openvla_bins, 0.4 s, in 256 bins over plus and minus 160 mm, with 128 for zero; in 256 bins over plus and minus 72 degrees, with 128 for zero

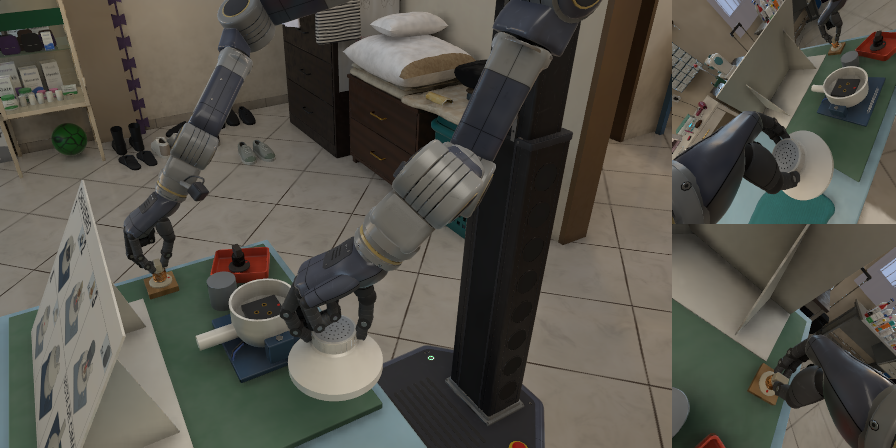R -342 74 1051, 3 85 52, -88 27 -38, 8, tips 15 34 124, 24 57 125, 6 56 125, -10 40 63, -21 39 56. L -4 127 679, 3 86 52, 99 3 -11, 48, tips 14 -13 124, 23 -76 126, 6 -77 126, -10 -43 56, -22 -41 51. Base. Camera 666, -3 -86 -52

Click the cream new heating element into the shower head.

135 109 110 128 128 128 0 128 128 128 128 128 128 128 128 128 128 128 126 128 128 127 128 128 128 128 128 128 88 128 128 128 128 128 128 128 128 128 128 128 128 128 128 128 128 128 128
